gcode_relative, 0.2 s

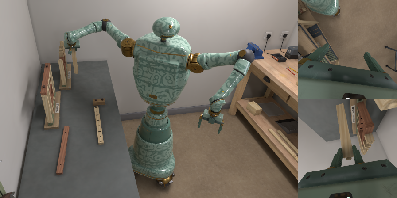R 26 -722 1144, -53 -36 -77, 59 -81 -2, 31. L 310 422 1007, 0 0 -100, 1 100 0, 110. Base. Camera 1488 399 2021, -76 -25 -60, -35 93 7

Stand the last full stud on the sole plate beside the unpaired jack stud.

T1 G91 G1 X28.4 Y-36.9 Z-8.6 A-1.9 B2.7 C-0.9 S21.0
